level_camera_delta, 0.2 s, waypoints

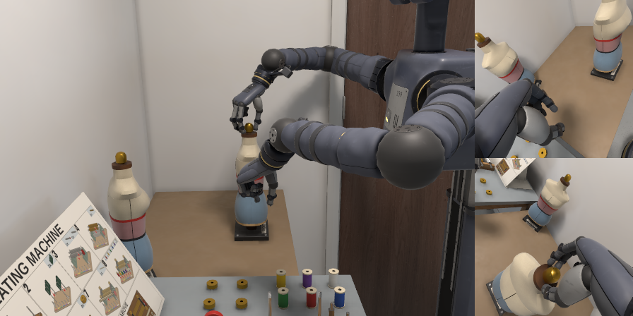R 24 325 1388, 1 100 1, -87 1 -50, 33, tips 14 23 124, 24 71 126, 6 71 125, -10 39 64, -22 39 58. L 48 418 1030, 15 97 21, 81 0 -59, 10, tips 14 -29 124, 15 -65 126, 6 -44 74, -10 -40 66, -21 -39 60. Base. Camera 680, -1 29 96, 100 3 0

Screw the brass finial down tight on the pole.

R499501500499417500501t500500500i500500500m500500500r500501502l500500502 L500500500500500500501t500500500i500500500m500500500r500500500l499500499 B500500500
